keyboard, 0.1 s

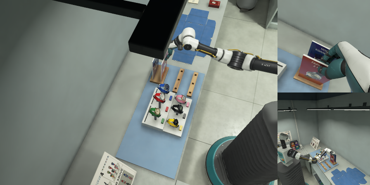R 85 1176 914, -16 96 -22, -93 -8 36, 2, tips 15 37 125, 21 53 125, 4 54 125, -13 52 122, -28 52 110. Base. Camera 1397, -6 87 49, 100 7 0

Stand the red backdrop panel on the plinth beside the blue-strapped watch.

> r6 x2 thumb 0 1 0 index 0 -1 0 ring 1 0 -1
